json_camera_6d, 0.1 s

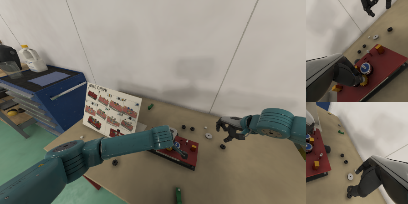R 328 154 517, 0 79 61, -11 -60 79, 27, tips 15 18 124, 15 76 125, 7 43 74. L 85 215 549, 1 79 61, -41 56 -72, 0, tips 14 -40 125, 17 -50 125, 6 -43 72. Base. Camera 601, 0 -79 -61
{"right": {"position": [0.328, 0.154, 0.517], "rotation": [-0.994, 0.071, -0.086, -0.112, -0.605, 0.788], "gripper": 0.027, "thumb": [0.015, 0.018, 0.124], "index": [0.015, 0.076, 0.125], "middle": [0.007, 0.043, 0.074]}, "left": {"position": [0.085, 0.215, 0.549], "rotation": [0.914, 0.245, -0.323, -0.406, 0.563, -0.720], "gripper": 0.000, "thumb": [0.014, -0.040, 0.125], "index": [0.017, -0.050, 0.125], "middle": [0.006, -0.043, 0.072]}, "base": [0.000, 0.000, 0.000]}

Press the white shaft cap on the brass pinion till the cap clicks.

{"right": {"position": [0.328, 0.153, 0.518], "rotation": [-0.994, 0.071, -0.086, -0.112, -0.604, 0.789], "gripper": 0.028, "thumb": [0.015, 0.017, 0.124], "index": [0.015, 0.076, 0.125], "middle": [0.007, 0.043, 0.074]}, "left": {"position": [0.084, 0.217, 0.551], "rotation": [0.915, 0.247, -0.321, -0.404, 0.559, -0.724], "gripper": 0.000, "thumb": [0.015, -0.033, 0.125], "index": [0.015, -0.064, 0.127], "middle": [0.006, -0.043, 0.074]}, "base": [0.000, 0.000, 0.000]}
